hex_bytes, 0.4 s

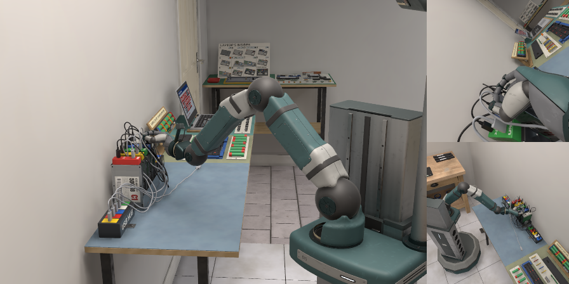R -261 476 1675, -99 -13 9, 8 11 99, 0, tips 20 38 106, 21 53 109, 7 44 66. Base. Camera 681, -1 29 96, 100 2 0

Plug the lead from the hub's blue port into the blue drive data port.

78A80B7F4800800800FFF8078257EC8067DA7EB80180B7F4800800800
